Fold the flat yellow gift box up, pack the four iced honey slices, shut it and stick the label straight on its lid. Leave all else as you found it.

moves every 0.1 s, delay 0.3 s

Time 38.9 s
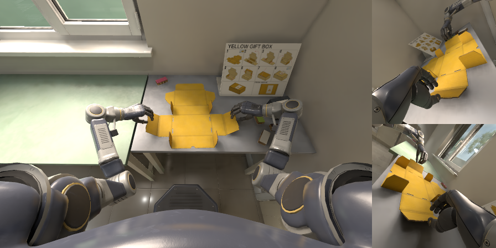C558 R568644349469594515415466540017t514532624i521564626m504563625r488564622l472566609e575625269 L453644347530594517416534457018t514470624i521437625m504437626r488436622l472434609e442629264 E500558

R523514499504497511500t500499500 L476514498505503489500t501500500
R520517499504496508500t495495502 L480517498504503491500t496504501
R518516499504497507500t494493502 L482516498504503493500t495506502
R510509499502499504500 L489509498502502496500t495505501
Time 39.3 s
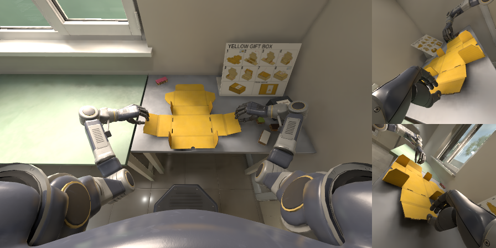C558 R575646349461590518418457538011t521538622i521564626m504563625r488564622l472566609e578623271 L445645346538590519419543460012t520464623i521437625m504437626r488436622l472434609e440629266 E500558

hold
R500499498500500500500 L499500499
hold
hold
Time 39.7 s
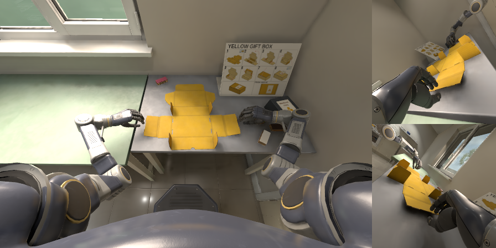C558 R582652348451585520421447532017t516532624i521564626m504563625r488564622l472566609e583619274 L439652346549585522423553466017t516469624i521437625m504437626r488436622l472434609e436627268 E500558

Re506498497
Re511498494
Re512497493
Re511497494
